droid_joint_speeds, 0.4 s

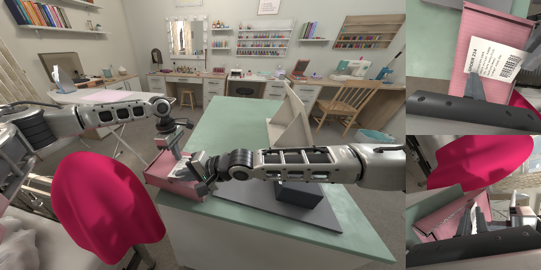R joints 89 14 -108 101 78 -15 -82, 386 172 97, 6 84 -55, 4 54 84, 12. L joints 88 52 -92 93 98 -79 -55, 478 226 83, -1 -21 -98, -100 7 0, 0. Torso joints 360. Base. Head 16 34. Camera 124 24 452, 80 23 -56, 27 -96 0

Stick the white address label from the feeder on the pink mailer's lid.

[-0.15, 0.18, 0.19, 0.36, -0.61, -0.26, 0.49, 0.64, 0.00, 0.00, 0.00, 0.00, 0.00, 0.00, 0.00, 1.00, 0.000, 0.000, 0.000, 0.000, 0.00, 0.00]
